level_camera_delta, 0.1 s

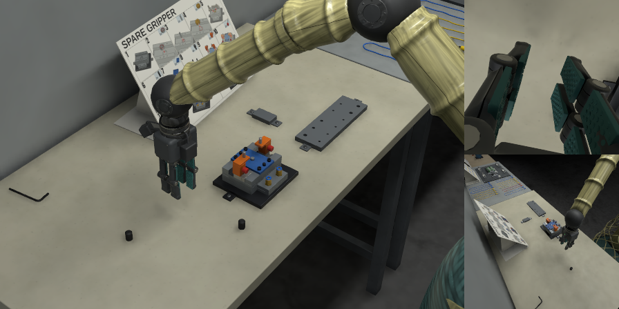R -115 1056 1208, 1 100 0, 68 0 73, 34. Base. Camera 1164, 0 63 78, 100 0 0

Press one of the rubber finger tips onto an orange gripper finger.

R446511476500495501500 B500500500
